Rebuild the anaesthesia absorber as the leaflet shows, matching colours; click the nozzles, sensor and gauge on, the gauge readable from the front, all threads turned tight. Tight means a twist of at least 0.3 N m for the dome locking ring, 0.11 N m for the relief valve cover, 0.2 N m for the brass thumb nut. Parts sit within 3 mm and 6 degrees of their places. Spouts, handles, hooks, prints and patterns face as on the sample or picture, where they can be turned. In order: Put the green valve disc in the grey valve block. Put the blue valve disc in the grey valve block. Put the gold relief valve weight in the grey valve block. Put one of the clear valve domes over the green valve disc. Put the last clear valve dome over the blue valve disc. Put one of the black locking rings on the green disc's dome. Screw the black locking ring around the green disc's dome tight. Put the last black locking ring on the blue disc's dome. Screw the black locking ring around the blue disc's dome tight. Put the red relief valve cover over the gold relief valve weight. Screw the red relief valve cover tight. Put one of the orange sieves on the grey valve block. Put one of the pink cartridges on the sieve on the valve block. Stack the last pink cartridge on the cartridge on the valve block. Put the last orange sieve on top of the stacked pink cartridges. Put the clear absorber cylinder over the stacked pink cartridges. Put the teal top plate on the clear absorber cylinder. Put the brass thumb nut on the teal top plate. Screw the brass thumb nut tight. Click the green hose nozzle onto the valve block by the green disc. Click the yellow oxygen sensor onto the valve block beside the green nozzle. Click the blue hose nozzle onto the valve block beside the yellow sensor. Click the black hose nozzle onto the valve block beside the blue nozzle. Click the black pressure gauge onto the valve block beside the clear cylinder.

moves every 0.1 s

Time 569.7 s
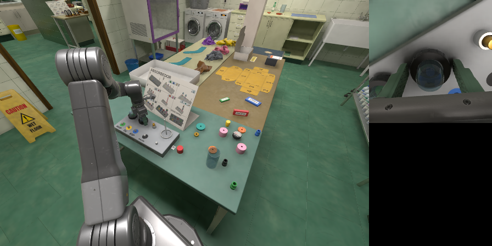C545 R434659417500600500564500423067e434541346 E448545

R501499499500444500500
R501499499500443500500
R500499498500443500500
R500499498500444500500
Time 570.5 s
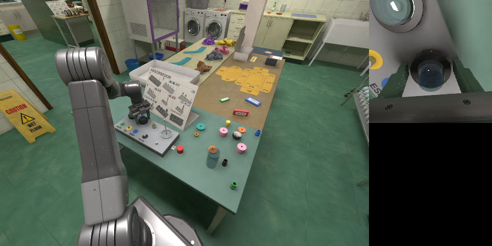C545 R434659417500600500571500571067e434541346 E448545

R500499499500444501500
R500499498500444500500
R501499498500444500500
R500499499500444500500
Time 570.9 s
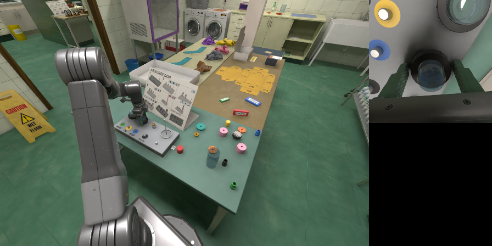C545 R434659417500600500496500600067e434541346 E448545

R500499499500444500500
R500499499500444500500
R500499499500444500500
R500499499500444501500
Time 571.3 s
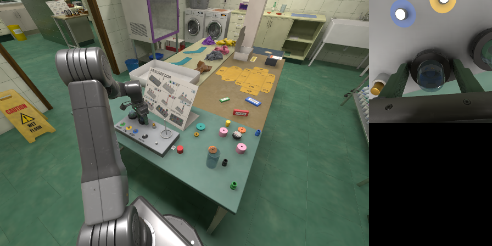C545 R434659417500600499424501564067e434541346 E448545

R500499499500447501500
R501499499501467500500
R501499498501488500500
R500499498
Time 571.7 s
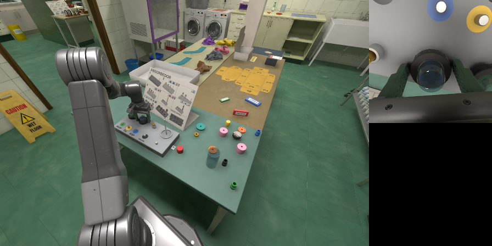C545 R434659417500600500402500519067e434541345 E448545

R500499499500500500460
R500499499500500500460
R500499499500500500460
hold
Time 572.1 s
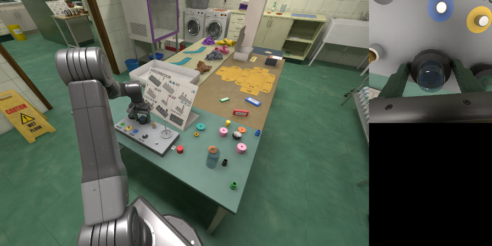C545 R434659417500600500402500519067e434541346 E448545

hold
R500499499500500500460
R500499499500500500490
R500499499500500500490
R500499499500500500490
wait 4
R500499499500515500500
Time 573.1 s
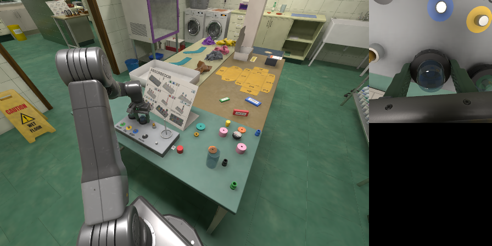C545 R434659417500600500402500521057e434541346 E448545

R500499499500531500500
R500499499500544500500
R500499499500552500500
R500499499500555500500
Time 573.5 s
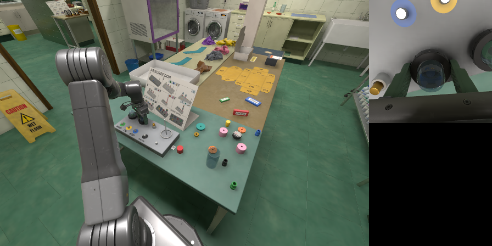C545 R434659417500600500437500578057e434541346 E448545

R500499498500556500500
R500499498500556500500
R500499498500556500500
R500499498500557500500
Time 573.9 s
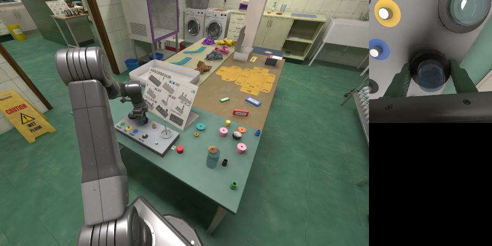C545 R434659417500600500515500599057e434541345 E448545

R500499498500557500500
R500499498500556500500
R500499498500556500500
R500499498500556500500
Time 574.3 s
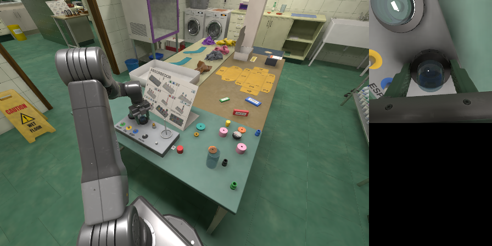C545 R434659417500600500583500556057e434541345 E448545

R500499498500556500500
R500499498500556500500
R500499498500557500500
R500499498500557500500
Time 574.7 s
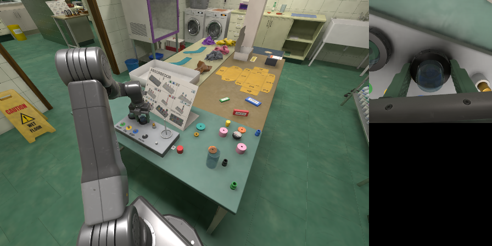C545 R434659417500600500599500486057e434541345 E448545

R500499498500556500500
R500499498500556500500
R500499498500556500500
R500499498500556500500
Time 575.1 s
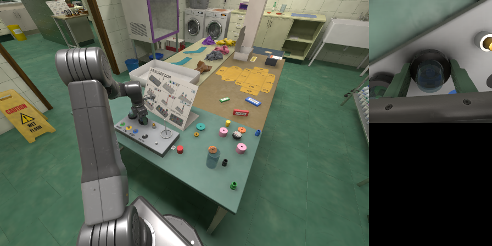C545 R434659417500600500548500412057e434541345 E448545

R500499498500556500500
R500499498500556500500
R500499498500557500500
R500499498500557500500
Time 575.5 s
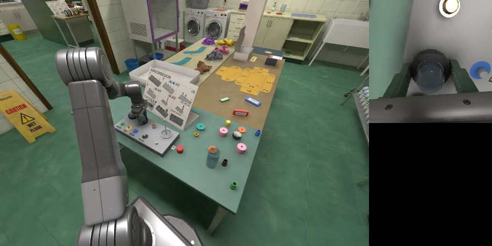C545 R434659417500600500479500402058e434541346 E448545

R500499498500556500500
R501499498500550500500
R500499498500541500500
R500499499500524500490
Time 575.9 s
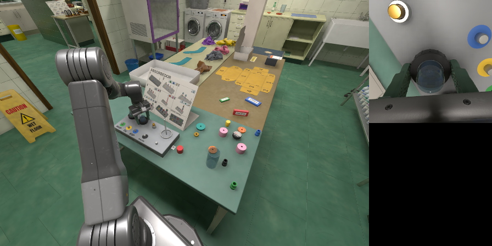C545 R434659417500600500419500442058e434541346 E448545

R500499499500510500490
R500499498500504500490
hold
hold
R500499499
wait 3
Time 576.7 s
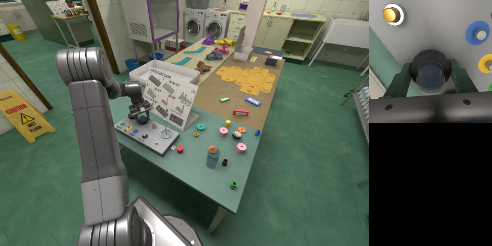C545 R434659417500600500416500445057e434541346 E448545

R500499499500512500500
R500499499500521500500
R500499499501517500500
hold
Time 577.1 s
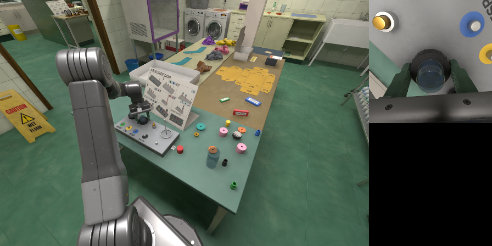C545 R434659417500600500408500460057e434541346 E448545

R500499498500503500500
hold
hold
R500499498500503500516
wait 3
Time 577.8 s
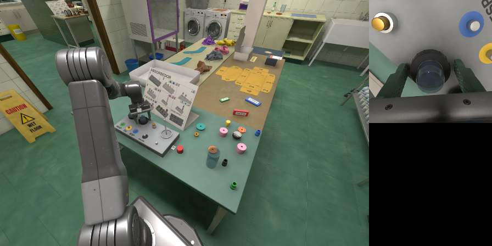C545 R434659417500600500408500462072e434541346 E448545

R501498499
R501491499
R500481499500500500481
R501468497500499500500
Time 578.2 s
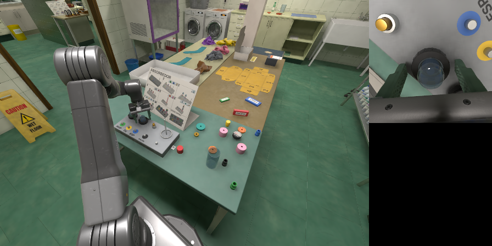C545 R434656417500600500407500463072e434539344 E448545

R503462492500495500500
R509469482500481500500
R515482473500466500500
R519492469500459500500
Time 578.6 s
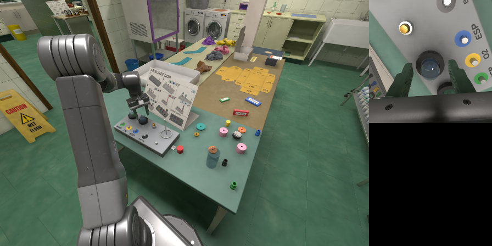C545 R438644411500600500420500439053e437530335 E448545

R520497468500459500500
R521499468500459500500
R523500469500458500500
R525500470500458500500
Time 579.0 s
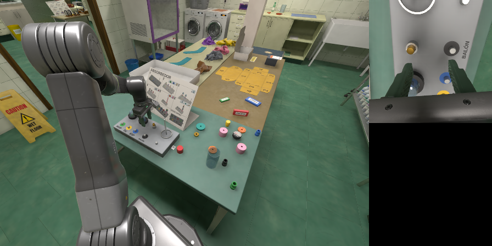C545 R447643398500600500470500405053e442524327 E448545

R526499471500458500500
R527499472499458500500
R528500474499458499500
R530500476500458499500
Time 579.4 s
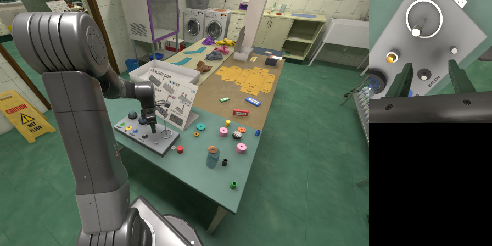C545 R457643387500600500524500403053e448519321 E448545

R531500478500458500500
R532500479500458500500
R532502481500458500500
R531506483500458499500
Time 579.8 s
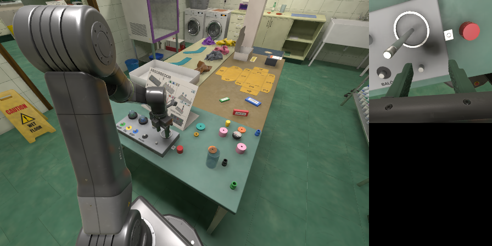C545 R472644378500600500581500441053e454517317 E448545

R530511486500458499500
R528517488500458500500
R527521489500459500500
R524523491500461499500
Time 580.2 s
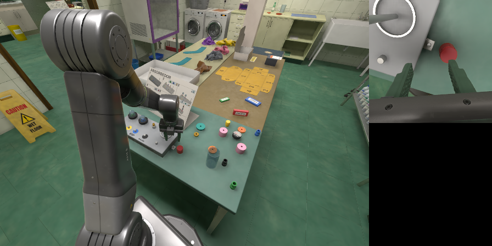C545 R484651372499600500600501498053e460519320 E448545

R520522493500464499500
R515520494500473500500
R510516496500483500500
R505508498500491499500
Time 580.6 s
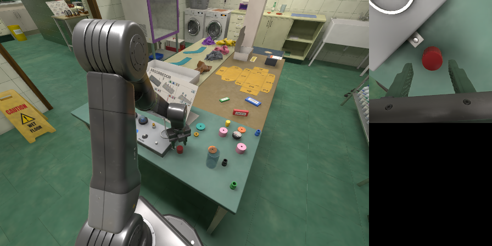C545 R491659370499600500592501538053e465523326 E448545

R501502499
hold
hold
hold
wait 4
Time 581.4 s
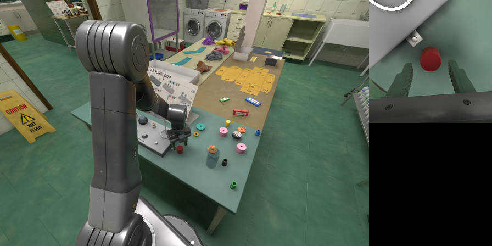C545 R492660370500600500591500541053e465524327 E448545

R500507500
R500515500
R499519500
R499517499
